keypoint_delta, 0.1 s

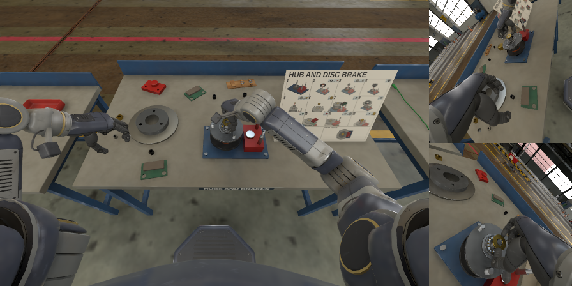R 52 514 424, -2 100 6, -34 -6 94, 18, tips 17 24 106, 17 69 108, 6 45 64, -10 42 58, -22 41 52. L -308 443 282, 0 100 1, -71 0 -70, 52, tips 15 -13 124, 24 -80 125, 6 -80 125, -10 -40 66, -21 -39 59. Base. Head 0 57. Camera 654, 0 84 54, 100 0 0

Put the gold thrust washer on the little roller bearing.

R500511500495498514506500486t500502499i501495498m500500501r500500500l501499500 L500500500503500503497500497t500500500i500500500m500501500r500500500l499500500 B500500500
